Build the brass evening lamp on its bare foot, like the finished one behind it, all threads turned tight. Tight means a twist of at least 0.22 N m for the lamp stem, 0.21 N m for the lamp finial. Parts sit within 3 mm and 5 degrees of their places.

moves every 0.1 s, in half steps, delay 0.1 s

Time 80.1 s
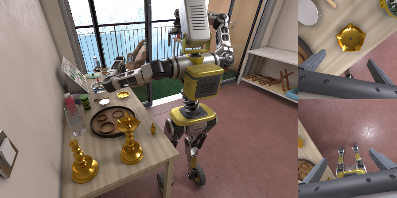C533 R551568557500600500596500529110e620526540 L445645530500600499546500589110e440602459

L506552511502466500500
L503536505500476500500
L502518502500486500500
L500506500
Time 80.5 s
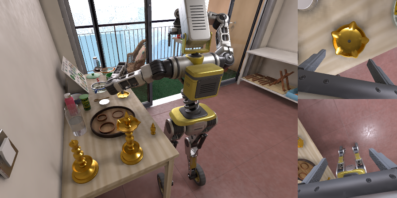C533 R551568557500600500596500529110e620526540 L446653532500600500529500596110e442605460

hold
hold
hold
L502520498
L502540498
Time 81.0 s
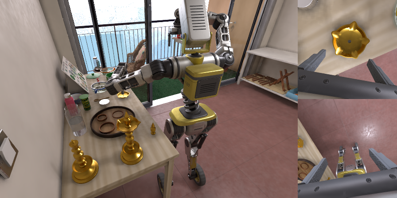C533 R551568557500600500596500529110e620526540 L446654532500600500528500596110e442606460

L502552498
L498550500
L493540503
L487526503
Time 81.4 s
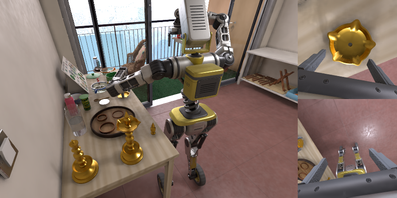C533 R551568557500600500596500529110e620526540 L446665531500600500528500596110e444609459

L483514505
L483508505
L485502505
L489500506
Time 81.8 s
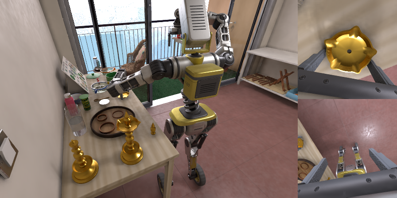C533 R551568557500600500596500529110e620526540 L443667532500600500528500596110e444610460

hold
L498500500
hold
hold
L500500500500500502460
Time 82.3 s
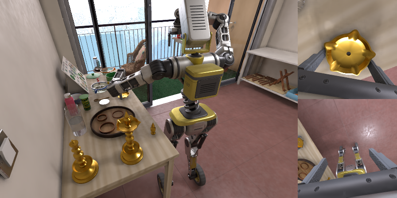C533 R551568557500600500596500529110e620526540 L442667533500600500528500596110e444610461

L500500500500500502460
L500500500500500500490
L500500500500500500490
L500500500500500500490
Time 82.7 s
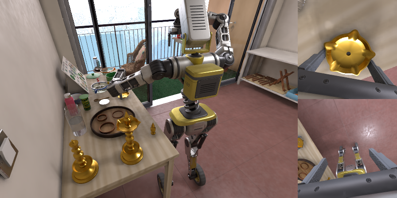C533 R551568557500600500596500529110e620526540 L442667533500600500528500596108e444610460

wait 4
L500484500
L498464498
L495438493500494500500
L492418482500490500500
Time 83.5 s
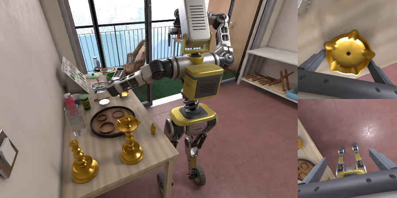C533 R551568557500600500596500529110e620526540 L441660532500600500526500596108e443608460

L486406470500488500500
L480402459500488500500
L476404448500488500500
L473408441500488500500
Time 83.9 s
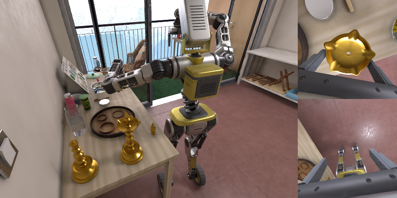C533 R551568557500600500596500529110e620526540 L438643525500600500519500598108e440601455

L469416434500488500500
L466420430500488500500
L465422425500488500500
L465424425500488500500e517366426
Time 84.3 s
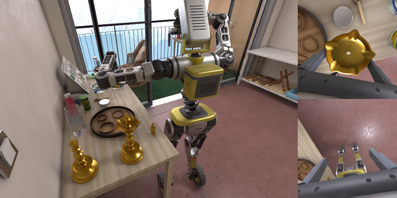C533 R551568557500600500596500529110e620526540 L430623509500600500509500600108e437578437

L463428423500488500500e530376433
L462430418500486500500e540400437
L460434416500486500500e545420440
L459438414498488502500
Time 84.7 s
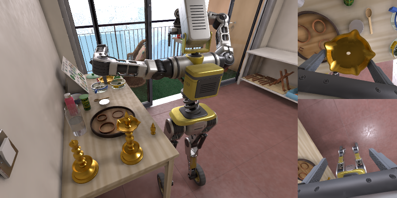C533 R551568557500600500596500529110e620526540 L422609492500600501499499600108e445555423

L459440414498488502500
L459442414500488500500
L457446411500488500500
L457448411500488502500
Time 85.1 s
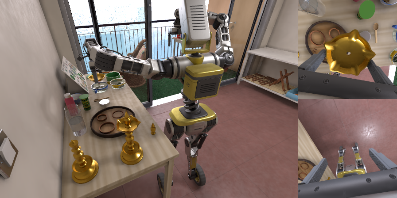C533 R551568557500600500596500529110e620526540 L413597473500600501491499600108e454548414

L458450409498488502500
L458454409498488500500
L457460411500488500500
L460468416500488502500
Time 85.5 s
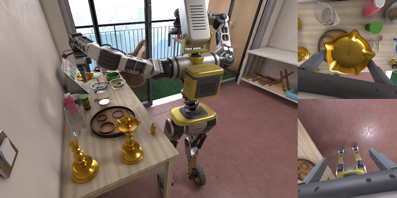C533 R551568557500600500596500529110e620526540 L404587454500600500482500598108e459545409

L468482430500490502500
L476492448500492500500
L485498472498496500500
hold
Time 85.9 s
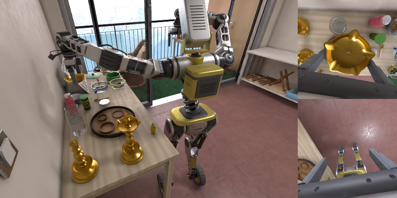C533 R551568557500600500596500529110e620526540 L398585443500600500476500597108e460545408

L500500500
hold
B500500501
B500500506
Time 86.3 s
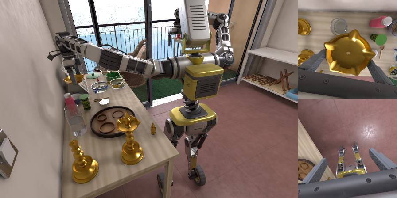C533 R551568557500600500596500529110e620526540 L398585442500600500476500597108e460545408

B500500516
B500500529
L500498498 B500500540
R498500500 L501498496 B500500550
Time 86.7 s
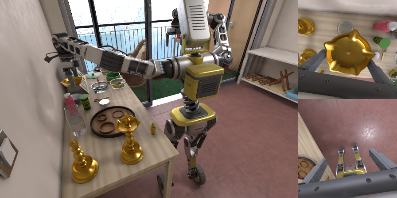C533 R543568555500600500593500536110e614526544 L400585429500600500469500595108e464545400

R498500500 B500500559
B500500567
L500498498 B500500573
B500500577
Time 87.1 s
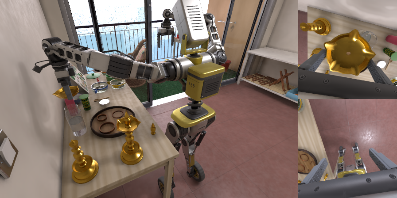C533 R525568549500600500584500554110e596526551 L408585397500600500451500587108e477545381

B500500579
B500500579
R500500500 B500500577
B500500574
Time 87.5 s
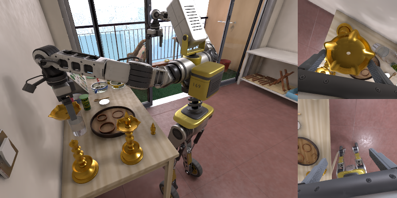C533 R504568536500600500569500572110e573526556 L427585362500600500432500573108e498545362

B500500569
B500500562
B500500553
B500500543
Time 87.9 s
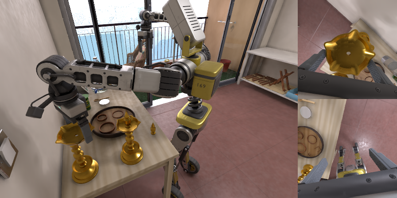C533 R492568525500600500556500583110e558526555 L445585339500600500421500561108e513545353

R502500502 L499498504 B500500532
B500500521
R502500502
R502500502 L498496502 B498500498
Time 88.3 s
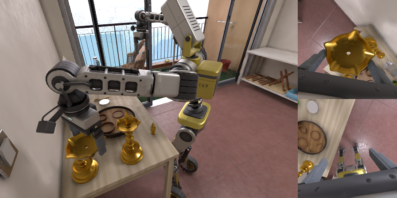C533 R486568518500600500549500587110e548526554 L456585330500600500416500554108e524545347

B493500489
B488500481
B483500473
R504500501 L502498502 B478501465
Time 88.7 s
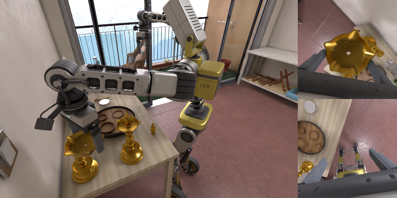C533 R492568520500600500552500585110e553526553 L453585333500600500418500557108e523545347

B473501457
B468502450
R502498500 L500496500 B464502444
B461502438
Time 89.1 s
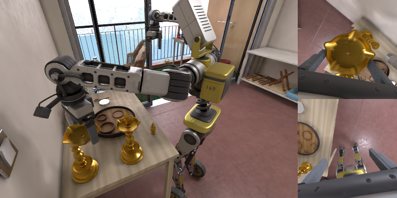C533 R515568523500600500565500576110e582526546 L447585344500600500428500569108e518545348

B458502433
B454503428
L502498500 B452504424
B450504420
